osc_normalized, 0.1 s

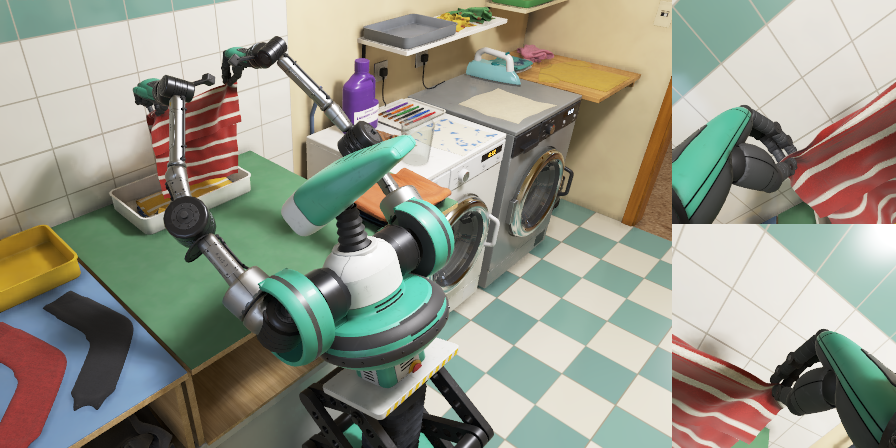R 770 -150 1249, 49 4 -87, 87 -2 49, 0, tips 14 38 124, 23 49 125, 6 50 124, -10 43 56, -22 42 51. L 770 87 1223, 50 -6 -86, -87 1 -50, 0, tips 17 -40 123, 24 -55 125, 6 -55 124, -11 -43 56, -22 -42 51. Base. Camera -561 724 1791, 59 -58 -55, -70 -71 0

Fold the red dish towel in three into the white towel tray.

[0.000, 0.000, 0.000, 0.000, 0.000, 0.000, 1.00, 0.000, 0.000, 0.000, 0.000, 0.000, 0.000, 0.000, 0.000, 0.000, 0.000, 0.000, 0.000, 0.000, 0.000, 0.000, 0.000, 0.000, 0.000, 0.000, 0.000, 0.000, 1.00, 0.000, 0.000, 0.000, 0.000, 0.000, 0.000, 0.000, 0.000, 0.000, 0.000, 0.000, 0.000, 0.000, 0.000, 0.000, 0.000, 0.000, 0.000]
